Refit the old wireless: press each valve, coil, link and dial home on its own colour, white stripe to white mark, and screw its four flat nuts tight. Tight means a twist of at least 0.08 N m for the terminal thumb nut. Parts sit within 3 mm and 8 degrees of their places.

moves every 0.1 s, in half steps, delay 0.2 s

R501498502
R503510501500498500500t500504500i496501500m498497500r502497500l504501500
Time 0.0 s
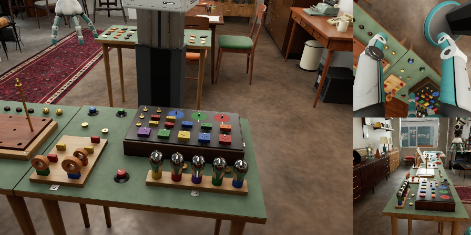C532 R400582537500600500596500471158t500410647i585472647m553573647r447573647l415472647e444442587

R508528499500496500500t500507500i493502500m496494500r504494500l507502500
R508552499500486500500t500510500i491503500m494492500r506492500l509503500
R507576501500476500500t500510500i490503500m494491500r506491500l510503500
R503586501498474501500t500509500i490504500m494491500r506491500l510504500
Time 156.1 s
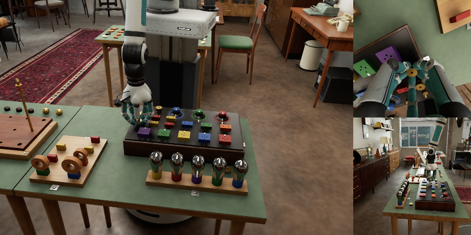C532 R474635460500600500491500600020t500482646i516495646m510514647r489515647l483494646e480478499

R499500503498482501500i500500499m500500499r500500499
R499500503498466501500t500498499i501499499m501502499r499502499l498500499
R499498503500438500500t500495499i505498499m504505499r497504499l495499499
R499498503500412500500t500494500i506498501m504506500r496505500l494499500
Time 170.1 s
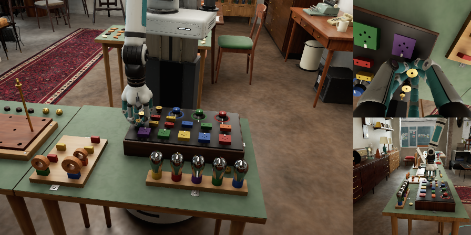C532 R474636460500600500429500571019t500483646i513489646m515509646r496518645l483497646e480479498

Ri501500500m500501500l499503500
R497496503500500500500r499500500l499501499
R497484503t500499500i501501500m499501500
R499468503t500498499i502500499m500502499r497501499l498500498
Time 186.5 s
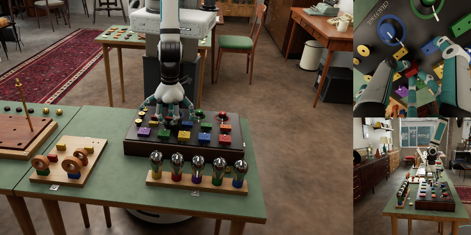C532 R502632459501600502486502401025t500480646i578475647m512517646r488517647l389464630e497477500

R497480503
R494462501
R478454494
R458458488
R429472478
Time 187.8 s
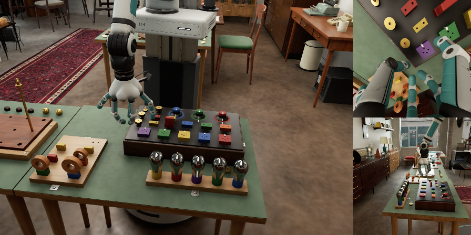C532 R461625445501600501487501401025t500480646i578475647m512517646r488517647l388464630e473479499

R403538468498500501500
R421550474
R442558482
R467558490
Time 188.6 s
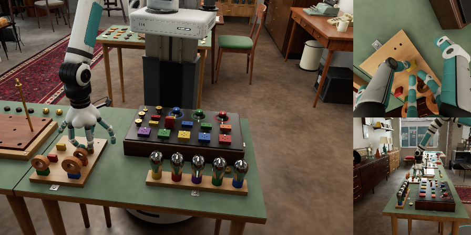C532 R434646435501600500489500401025t500480646i578475647m512517646r488517647l388464630e457502491

hold
hold
hold
Rt500503500i535489482m499498500r502497500l499499500
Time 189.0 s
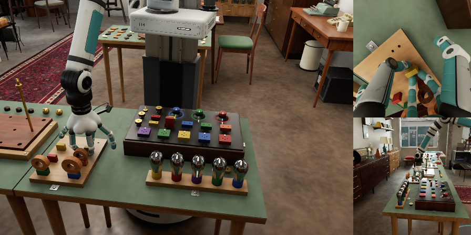C532 R434649435500600500489500401025t500480646i578475647m512517646r488517647l388464630e457503491

R500498504500502500500t500504500m498497500r503496500
Rt500504500m498497500r503496500
Rt500505500m498496500r503495500
Rt500504500m498496500r503495500
Rt500505500m497496500r503495500
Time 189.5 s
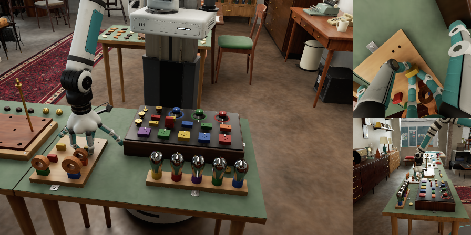C532 R433649436500600500488500401018t500484646i606466635m510515646r490513647l387463629e457503491

Rt500501500i507498495m499500500r501498499
Rt500513492i504499497m493491493r507490492l501501501
Rt500524482i500500501m487482486r514481484l504502504
R503496503t500532473i495502504m484476479r518475477l507502506
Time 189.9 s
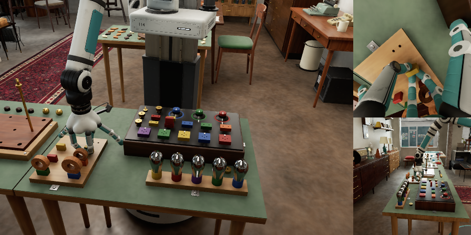C532 R433649436500600500488500401013t500486647i606465635m509513647r492512648l387463629e457503491

R503480503t500530475i494502504m485478481r516475478l506502505
R503462503t500527479i494502504m487479483r514476480l506502505
R511438506t500522485i494502504m490482487r511479485l506502505
R523426514t500520486i493502504m491483488r510480486l506502505
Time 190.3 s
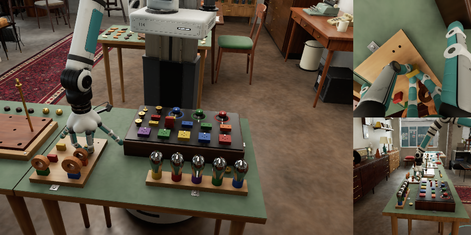C532 R434646436500600500488500401009t500489645i601467639m507512645r494511646l394465635e458500492

R545424524t500522484m490482487r511479484l506502504
R567434534t500521485m491484488r510480486l503501502
R586448541t500524482i496502502m489481486r512478483
R597460547t500527480i496502502m488479484r513476481l503501502
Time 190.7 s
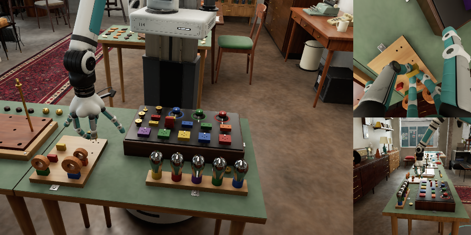C532 R441631439500600500488500401009t500488645i594469643m507511645r494511646l401468640e465485498

R603472551t500529476m486477481r514474478
R604480553i497501501
R599486551m487477481
R593490547
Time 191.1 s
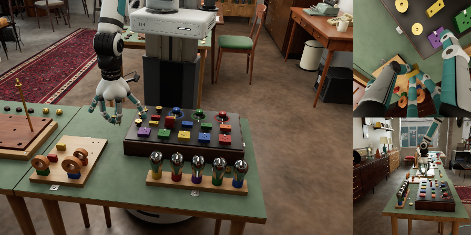C532 R463624449500600500488500401009t500489645i590471645m507511645r494511646l403468642e477474503

R579494540
R565498533t500526480m489479484r512475481
R546506526t500526481
R532510519t500521486i499500501m492483489r508479486
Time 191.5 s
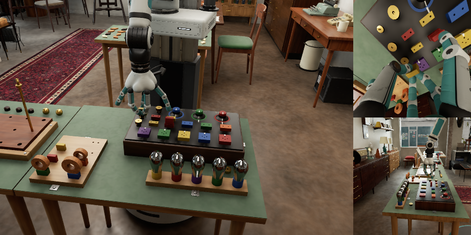C532 R482622458500600500488500401009t500489645i589472645m507511645r494511646l404469642e486469507

R516506511
Rt500521485
Ri501500500
hold
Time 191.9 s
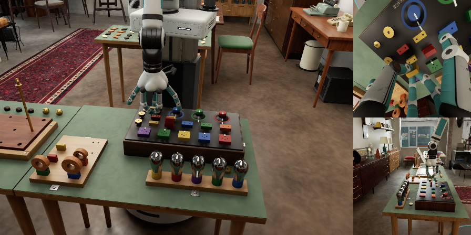C532 R488624461500600500488500401009t500488646i588471646m507511645r493510646l404469642e489469506

R499500503500498500500
R496510502500496500500
R495520502503494501500
R495524502
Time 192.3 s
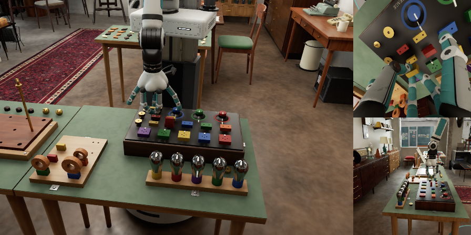C532 R488624461500600500489500401009t500488646i589471645m507511645r493510646l404469642e489470505

R496524502
R499520503m493483489r508479486
R499516503
hold
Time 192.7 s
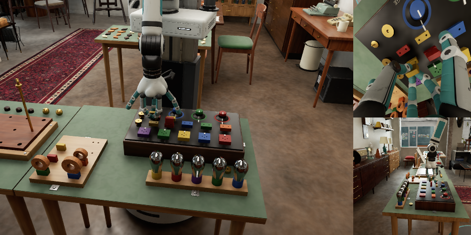C532 R487629461499600502491501400009t500488646i590471645m507511645r493510646l404469642e488474502

R499502503
hold
R499498503
hold
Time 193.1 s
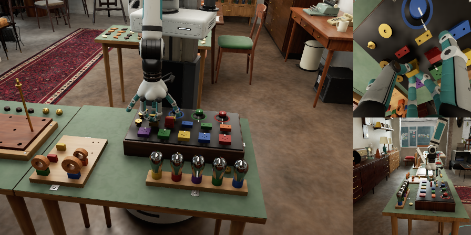C532 R487631461499600501491501400009t500488646i590471645m507511645r493510646l404469642e488475501

R499504503t500522484m494483489r507479486
R499512503
R499514503
R499514503t500524483m493482488r507478485
R499520503t500527480m492480486r509476483
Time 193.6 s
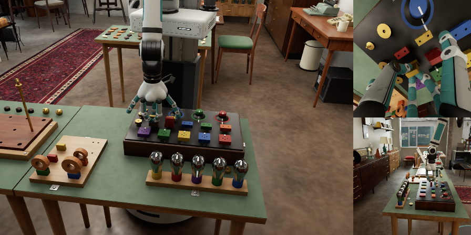C532 R487633461499600501491501400009t500488645i590471645m507510645r493510646l404469642e488476500

R499524503t500529478m486480483r516478481
R499526503t500530476m485479482r516477480
R499528503
hold
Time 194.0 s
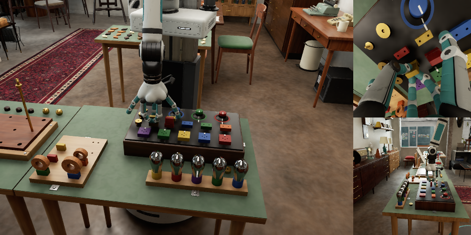C532 R487633461499600501491501400008t500488645i590471645m507510644r494510645l404469642e488477499

hold
R499518503
R499510503
R499504503
R499498503
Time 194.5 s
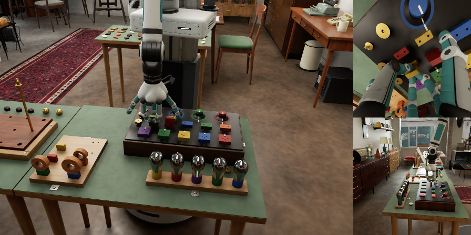C532 R487633461499600501491501400008t500488645i590471645m506510644r494510645l404469642e488477499

R499496503
R499494503
Rt500527480i499500500m487481484r514478482
Rt500525483m488483486r513480484
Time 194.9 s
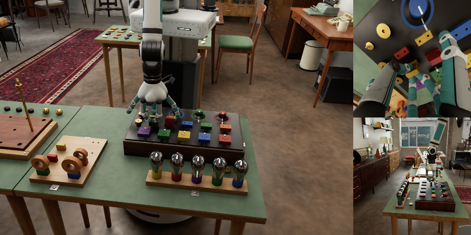C532 R487633461499600502491501400008t500488645i590471645m507511644r494510645l404469642e488476500

Rt500527480m487480484r514478482
Rt500530476m485478481r516476479
Rt500524483m489483487r513481485
Rt500509495m496494496r505493496
Rt500499500m500501500r499500500
hold
R499494503t500499499m500500499r500500499
R497478503t500500499m500500499r500500499
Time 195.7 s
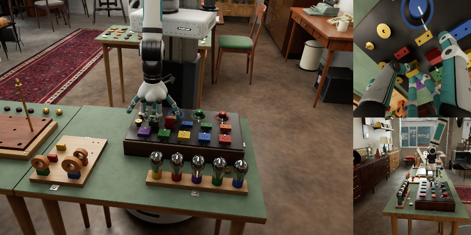C532 R487632461499600501491501400012t500486646i588471645m507512645r493511647l404469642e488476500

R492462501t500498499m502502499r499502499
R474458496t500493500i508497496m505506500r495507499l495498496
R449464489t500491501i515495491m506507501r493508500l491497494
R421482478t500493501i518494488m505505502r494506501l487496490
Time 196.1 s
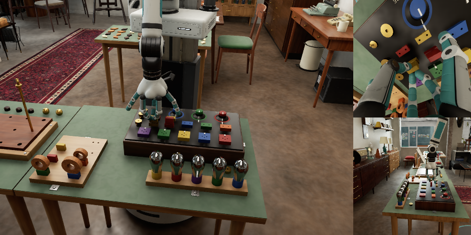C532 R486627461499600501491501400015t500484645i589471645m508513644r492513646l404469642e487471504

R400500472i514495490
R391514469i511496491l492498493
R388520468498502501500i507498494l494498495
R387526471
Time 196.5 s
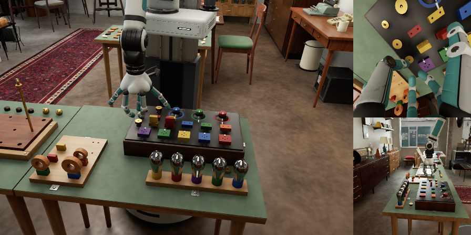C532 R468625455500600501491501400031t500476646i606465634m514519646r486519646l392465634e476474503

R387528471498502501500
R389528470
R389528470498502501500
R389530470
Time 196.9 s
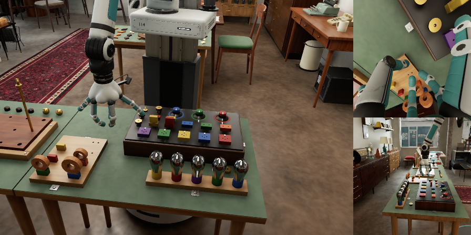C532 R444631448500600501490501401031t500476646i611464630m514519646r486519646l387463629e462484500

R391530471
R403530473
R418532477498502501500
R443536485
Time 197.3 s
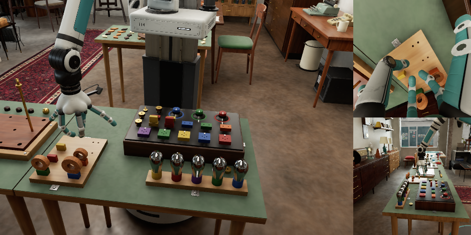C532 R420637442501600501489501401031t500476646i612464630m514519646r486519646l387463629e450497497

R468538492
R488534497
R496528500
R501516502
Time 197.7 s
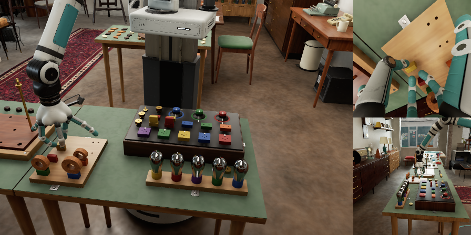C532 R409646438501600500488500401031t500476646i612464630m514519646r486519646l387463629e445508496

hold
hold
hold
hold
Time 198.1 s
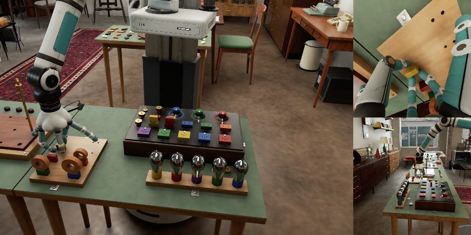C532 R409649438500600500488500401031t500476646i612464630m514519646r486519646l387463629e445509495

hold
hold
hold
R503498501
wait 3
R499498503500498500500t500503500i501499499m498498500r501498500
R497498503t500504500m497496500r502497500
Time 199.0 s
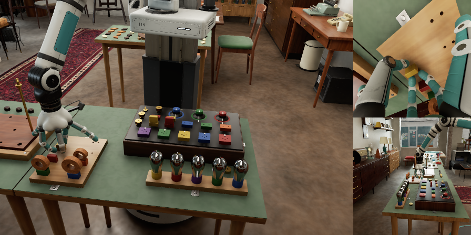C532 R409649438500600500488500401031t500476646i612464630m514519646r486519646l387463629e445509495

hold
Rt500504500i501500500m497496500r503496500
Rt500504500m497496500
Rt500504500m497496500r503496500
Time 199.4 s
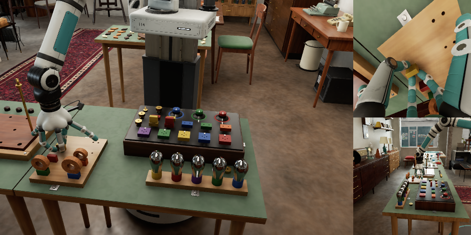C532 R409649438500600500489500401023t500480646i613463629m511516646r488516646l387463629e445509495

Rt500504500m497496500r503496500
Rt500504500m497496500r503496500
Rt500504500m497496500r503496500
R501494502t500499500m500499500r503496500
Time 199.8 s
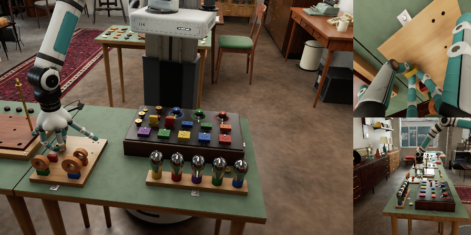C532 R409649438500600500489500401014t500485646i613463629m508512647r491512647l387463629e445509495

R502480504t500512493i498501501m493490493r506491494l501500501
R503462503t500524483i496501504m487481484r513483485l504501504
R514442507t500533474i494502505m483476477r516477478l507502506
R532432512t500531475i494502505l507502506
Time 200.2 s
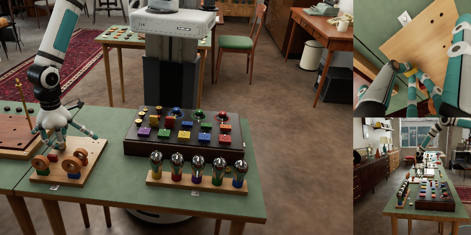C532 R409645438500600500489500401009t500486646i611464631m507510646r493510646l388464630e445506496

R559434520i494502505m484477480r515478481l506502505
R583442529t500530476i494502505m485477480l506502505
R598452536i494502504m485476480r514478481l506502505
R608462538i494502504l505502504
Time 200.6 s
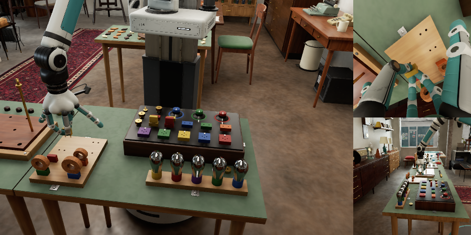C532 R421631442500600500489500401008t500487645i605466636m506510646r494510645l396466637e453490500

R611470539i494502504l503501502
R612476541i493502504
R612478541
R612478541i495502503m486476479
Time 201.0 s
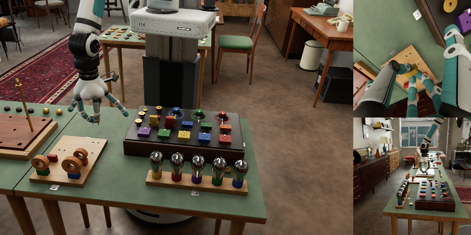C532 R445625451500600500489500401008t500487645i598468641m506510646r494510645l402468641e466477504

R612478541i495502502
R612478541
R612480541
R611482539i498500501
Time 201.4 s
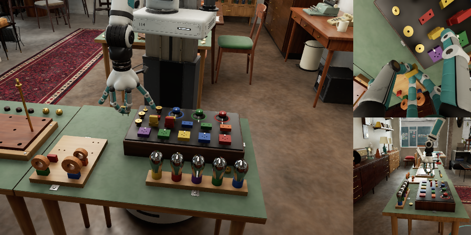C532 R469620459500600500489500401008t500487645i591471644m506510646r494510645l403469642e479468508

R606488539
R598494536500502500500
R583506529
R565516524m487475479r513477480
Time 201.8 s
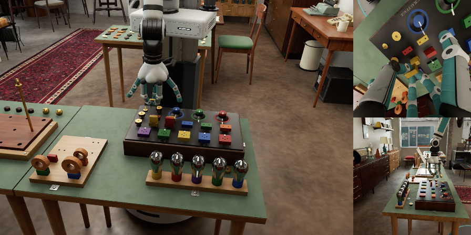C532 R493618467499600500488500401008t500487645i589471645m506510646r494510645l403469642e492464513

R540526517
R522528510
R508518503
hold
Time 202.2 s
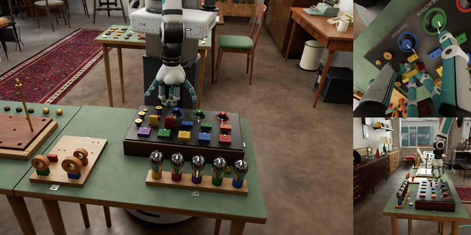C532 R503623470499600500488500401008t500487645i589471645m506509646r494510645l403469642e498466510

R499498503499500498500
hold
hold
hold
